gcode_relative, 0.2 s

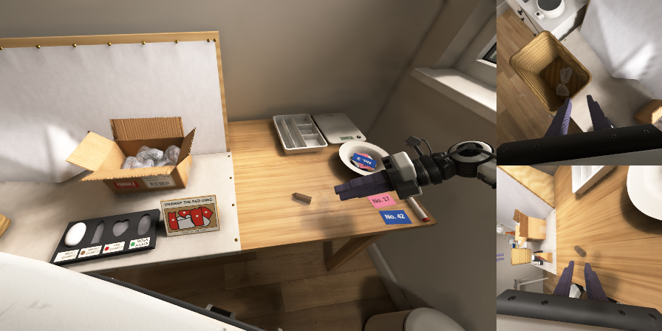R 501 -162 86, -9 76 -64, 8 -64 -77, 26. L 152 716 254, 7 31 -95, 98 -21 0, 38. Base. Head 15 48. Camera 146 20 529, 65 17 -74, 26 -97 0

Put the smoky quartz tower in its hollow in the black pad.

T2 G91 G1 X33.0 Y-57.5 Z0.1 A-1.4 B0.5 C0.2 S38.2
